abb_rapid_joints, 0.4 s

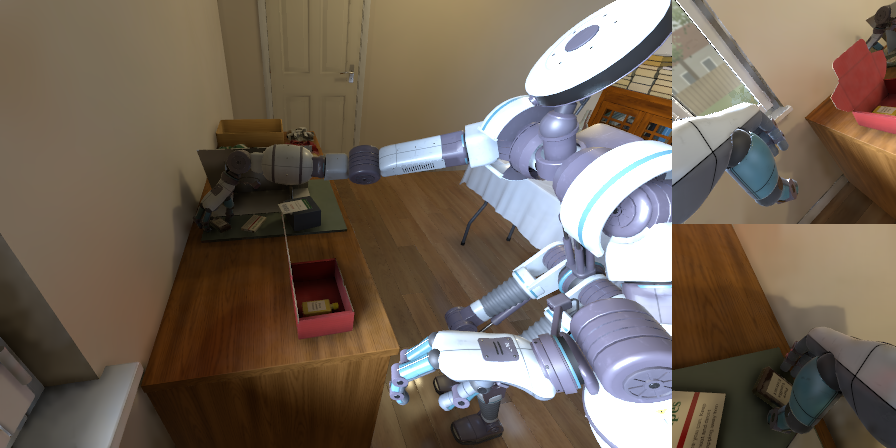R joints 94 25 -32 36 58 -59 -52, 1036 -396 34, 14 -17 -98, 77 63 0, 66, tips 22 15 153, 30 100 154, 6 101 154. L joints 32 43 32 135 62 -87 2, 566 422 254, 32 -7 -95, -91 25 -32, 52, tips 21 -22 153, 30 -94 154, 6 -94 154. Torso joints 401. Base. Camera 752 654 726, -13 -82 -56, -99 13 4
T_ROB_R: MoveAbsJ [93.8,25.0,-31.8,35.8,58.4,-59.4,-51.8], vmax, fine, tool0;
T_ROB_R: g_MoveTo 65.6;
T_ROB_R: Set_thumb [21.5,14.8,152.8];
T_ROB_R: Set_index [29.8,100.5,154.1];
T_ROB_R: Set_middle [5.8,101.2,154.2];
T_ROB_L: MoveAbsJ [32.1,43.1,31.7,135.1,61.7,-86.8,2.5], vmax, fine, tool0;
T_ROB_L: g_MoveTo 51.8;
T_ROB_L: Set_thumb [21.3,-21.9,153.1];
T_ROB_L: Set_index [29.9,-93.9,154.4];
T_ROB_L: Set_middle [6.2,-94.2,154.3];
Set_torso [400.5];
Set_base [0.0,0.0,0.0];

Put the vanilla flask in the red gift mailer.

T_ROB_R: MoveAbsJ [94.0,24.9,-32.0,35.2,58.2,-59.3,-52.0], vmax, fine, tool0;
T_ROB_R: g_MoveTo 47.0;
T_ROB_R: Set_thumb [21.6,23.5,152.8];
T_ROB_R: Set_index [29.9,89.6,154.1];
T_ROB_R: Set_middle [5.8,90.9,154.2];
T_ROB_L: MoveAbsJ [32.2,43.1,31.6,135.1,61.7,-86.8,2.5], vmax, fine, tool0;
T_ROB_L: g_MoveTo 52.2;
T_ROB_L: Set_thumb [21.7,-21.5,152.6];
T_ROB_L: Set_index [29.9,-94.0,154.4];
Set_base [0.0,0.1,0.0];
